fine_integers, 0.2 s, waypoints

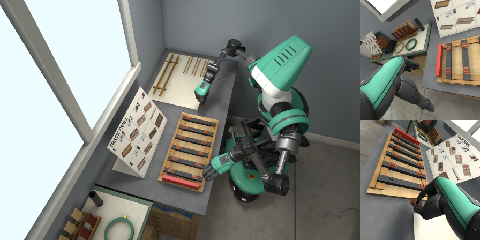R 469 -134 899, 3 14 -99, 73 68 12, 2, tips 16 35 124, 16 58 125, 6 45 63, -10 43 56, -22 41 51. L 515 386 1026, 1 -1 -100, -99 -17 -1, 96, tips 15 12 123, 21 -106 124, 4 -106 125, -13 -107 122, -28 -104 102. Base. Camera 743 841 2046, -8 -60 -80, -99 13 0
46920,-13403,89909,-12362,-28511,-2201,201,1610,3458,12373,1574,5836,12538,642,4481,6285,-1047,4270,5622,-2221,4135,5122,51464,38592,102599,-24021,20210,-180,9600,1509,1199,12309,2110,-10567,12423,397,-10621,12530,-1254,-10690,12154,-2815,-10438,10221,0,0,0

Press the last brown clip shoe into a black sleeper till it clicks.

45447,-6259,89774,-8218,-29796,-2404,0,1767,4507,12029,1775,4791,12136,632,4467,6335,-1066,4291,5604,-2161,4135,5178,51494,38601,102622,-24024,20218,-193,9600,1506,1199,12309,2112,-10567,12423,397,-10621,12530,-1256,-10690,12154,-2816,-10438,10221,-5,-18,2
